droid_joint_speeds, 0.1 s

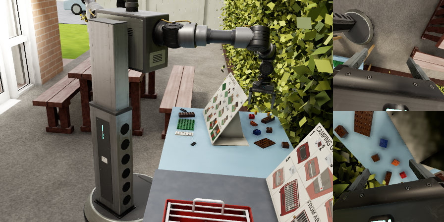R joints 99 66 -125 85 -63 6 94, 459 -572 156, 0 0 -100, -26 96 0, 110. L joints 142 62 -125 133 -84 25 100, 370 400 396, 0 0 -100, 82 57 0, 110. Torso joints 789. Base. Camera -1123 -1189 804, 71 58 -40, 64 -77 3

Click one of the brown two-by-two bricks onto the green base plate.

[-0.62, -0.17, 0.06, -0.62, 0.48, 0.17, -0.68, 0.00, -0.01, -0.01, 0.00, 0.00, 0.01, 0.00, 0.01, 0.00, 0.000, 0.000, 0.000, 0.00]
